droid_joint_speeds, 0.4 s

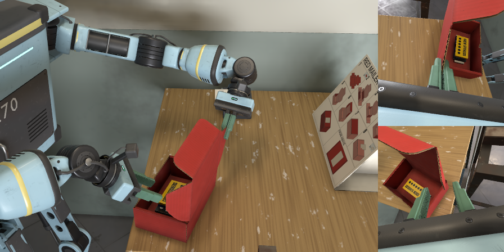R joints 95 45 -97 112 59 -40 39, 514 -87 225, 53 52 -67, 68 -73 -3, 44. L joints 78 27 -56 33 110 -92 -88, 593 243 178, -6 -76 -64, -100 2 7, 2. Torso joints 519. Base. Camera 860 -729 917, -30 76 -58, 93 36 -1

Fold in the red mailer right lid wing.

[-0.12, -0.17, 0.08, 0.01, -0.44, -0.29, 0.54, 0.64, 0.00, 0.00, 0.00, -0.01, 0.00, 0.00, -0.01, 0.97, 0.000, 0.000, 0.000, 0.000]
